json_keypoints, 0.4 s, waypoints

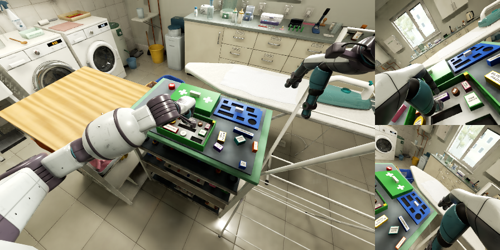R 606 -282 277, 0 0 -100, 100 0 0, 119, tips 21 -14 152, 30 130 154, 6 130 155. L 666 70 59, 22 -7 -97, -95 23 -23, 8, tips 21 -39 153, 23 -80 155, 9 -55 82. Camera 194 11 574, 64 9 -77, 14 -99 0
{"right": {"points": [605.9, -282.1, 396.7, 536.4, -282.2, 276.7, 675.4, -282.2, 276.7], "thumb": [21.3, -13.6, 151.9], "index": [30.0, 129.6, 153.6], "middle": [5.7, 130.2, 154.5]}, "left": {"points": [639.8, 78.6, 175.8, 652.4, 73.2, 55.8, 679.2, 66.8, 62.2], "thumb": [21.2, -39.2, 153.5], "index": [23.1, -80.3, 155.1], "middle": [8.8, -55.4, 82.1]}}

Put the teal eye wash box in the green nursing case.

{"right": {"points": [605.7, -282.1, 396.7, 536.4, -282.2, 276.6, 675.4, -282.2, 276.8]}, "left": {"points": [636.2, 79.9, 193.9, 648.2, 74.7, 73.7, 676.1, 68.0, 80.4], "thumb": [21.3, -37.0, 153.5], "index": [23.1, -78.7, 155.1], "middle": [8.8, -54.2, 89.4]}}
